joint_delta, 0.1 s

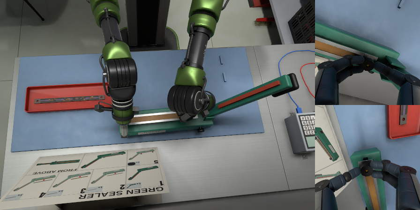R joints -9 21 78 -10 -60 -164, 659 -145 949, -1 0 -100, -100 8 1, 19, tips 0 -22 130, 12 14 131, -12 14 131. L joints -18 45 37 -33 -105 -58, 657 90 950, 0 0 -100, -28 96 0, 19, tips 0 21 130, 12 -15 131, -12 -14 131. Torso joints 757. Base. Camera 877 -109 1756, -31 9 -95, 10 99 6

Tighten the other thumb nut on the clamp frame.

R472523466340428769483t500508496i500495497m500495497 L490423640442580289483t500491495i500505497m500504497 B500500500
